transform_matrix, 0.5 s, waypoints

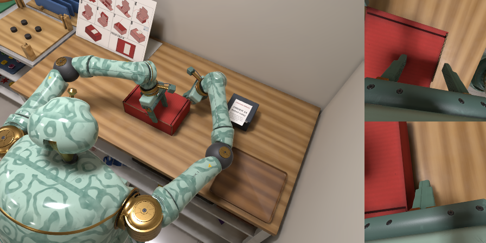R 697 -97 871, 7 57 -82, 99 2 10, 0. L 540 -56 910, 2 -27 -96, -100 -3 -2, 76. Base. Camera -15 -395 1821, 51 22 -83, 46 -89 5
right matrix: -0.073 0.995 0.073 0.697 0.819 0.018 0.574 -0.097 0.570 0.101 -0.816 0.871; gripper: 0.000
left matrix: 0.020 -1.000 0.022 0.540 -0.962 -0.025 -0.271 -0.056 0.272 -0.016 -0.962 0.910; gripper: 0.076
base: 0.000 0.000 0.000

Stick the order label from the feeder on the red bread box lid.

right matrix: -0.091 0.920 0.381 0.693 0.922 -0.067 0.381 -0.182 0.376 0.386 -0.842 0.959
left matrix: 0.151 -0.988 0.038 0.568 -0.953 -0.155 -0.262 -0.034 0.264 0.003 -0.964 0.956; gripper: 0.036
